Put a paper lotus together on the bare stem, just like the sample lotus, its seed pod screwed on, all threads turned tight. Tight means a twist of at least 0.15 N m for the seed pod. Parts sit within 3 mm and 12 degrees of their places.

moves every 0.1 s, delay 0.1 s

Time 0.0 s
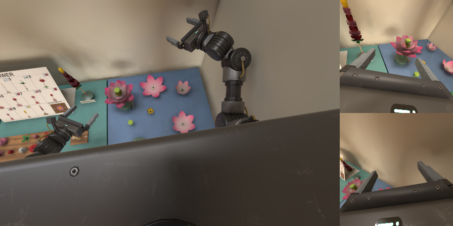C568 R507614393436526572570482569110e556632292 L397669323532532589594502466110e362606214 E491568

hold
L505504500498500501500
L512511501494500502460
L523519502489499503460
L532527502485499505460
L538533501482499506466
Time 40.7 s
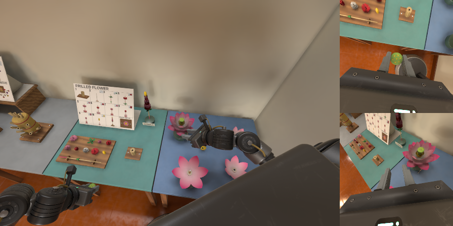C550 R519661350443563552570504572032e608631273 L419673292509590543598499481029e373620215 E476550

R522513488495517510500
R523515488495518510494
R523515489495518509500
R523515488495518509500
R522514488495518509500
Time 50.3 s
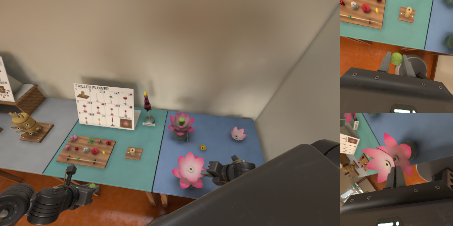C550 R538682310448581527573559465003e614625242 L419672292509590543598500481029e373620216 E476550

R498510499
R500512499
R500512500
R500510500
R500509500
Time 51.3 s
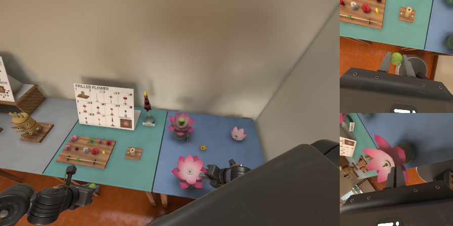C550 R537692310448581529572559463003e608628237 L419672292509590543598500481029e373620216 E476550

hold
hold
hold
Re489505494
Re476511487
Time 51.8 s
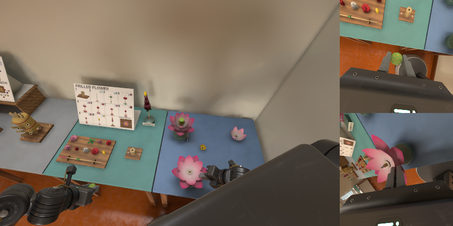C550 R537693310448580529572559464003e607628237 L419672292509590543598500481029e373620216 E476550

R499501500e465515483
Re460515484
Re458514487
Re456514490
Re463512494
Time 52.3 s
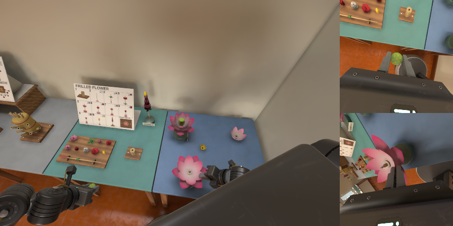C550 R537693310448580529572559464003e592634231 L419673292509590543598500481029e373620216 E476550

hold
hold
hold
R500501500500500500517
hold
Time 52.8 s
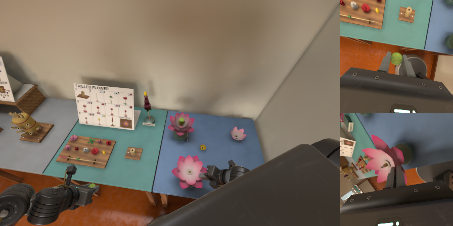C550 R537693310448580529572560464003e583637229 L419673292509590543598500481029e373620216 E476550

hold
hold
R501498500
R506492497
R512484495500500499500e523492500
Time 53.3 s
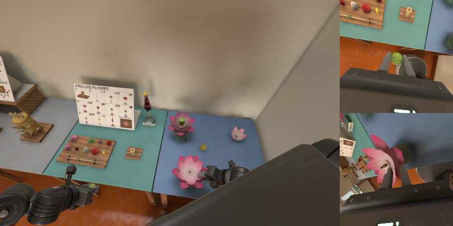C550 R537693310448580529572559463020e583637229 L419673292509590543598500481029e373620216 E476550

R521477500500500497500e540487506
R529476509501500495500e553483517
R536485523501500493500e552485529
R540497536502500491540
R541506544502501489540
